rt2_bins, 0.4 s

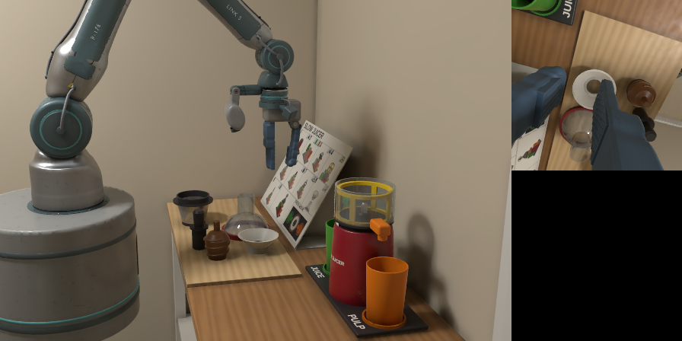R 479 -134 258, -1 -1 -100, -95 31 0, 30. Camera -261 -1336 610, 48 84 -25, 87 -50 0

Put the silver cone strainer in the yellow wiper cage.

0 114 199 109 128 128 128 170
